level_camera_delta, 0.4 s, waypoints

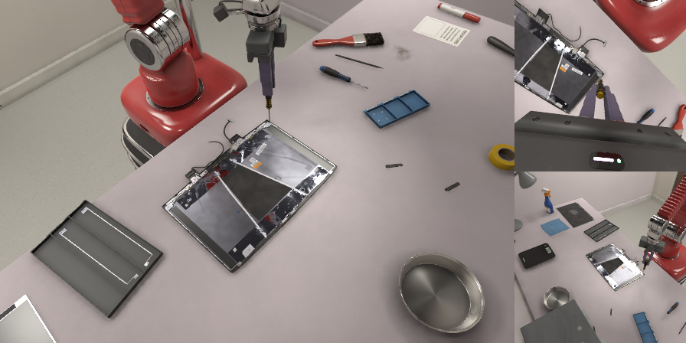R -9 584 661, 3 100 -1, 22 0 98, 17. Camera 720, -5 82 58, 100 6 0

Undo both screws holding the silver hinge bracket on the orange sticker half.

R501503502501414500491
